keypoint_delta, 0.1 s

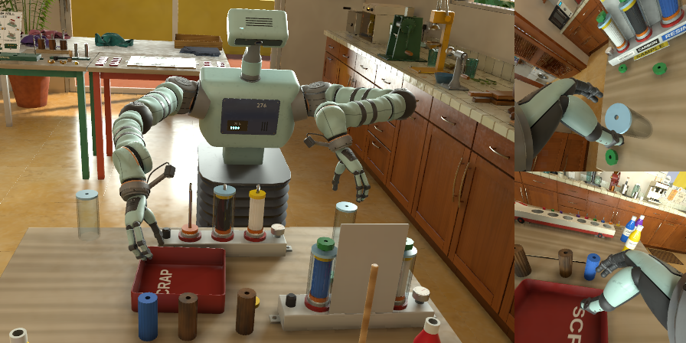R -183 582 1000, 48 87 -14, -29 0 -96, 52, tips 13 7 105, 20 71 105, 5 72 105. L 275 554 1294, 0 100 0, -68 0 73, 70, tips 13 2 104, 20 -80 105, 5 -81 105. Base. Camera 1518, 2 37 93, 100 -7 0

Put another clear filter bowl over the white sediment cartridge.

R500500500501500504498500495t500500500m500500500 L502514500498500504504499498t500500500i500499500m500500500 B500500500
